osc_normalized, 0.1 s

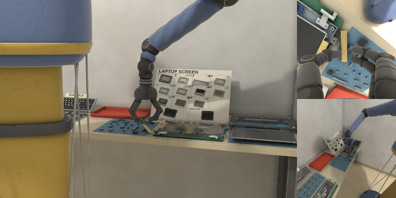R 500 -453 37, 0 0 -100, -12 99 0, 24, tips 0 -24 158, 15 22 160, -15 22 160. Base. Camera -1107 -268 442, 98 -12 -18, -12 -99 0

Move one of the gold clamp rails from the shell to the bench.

[0.000, -0.002, -0.020, 0.000, 0.000, 0.000, 0.69, 0.000, 0.000, 0.000, 0.000, 0.000, 0.000, 0.000, 0.000, 0.000, 0.000, 0.000, 0.000]
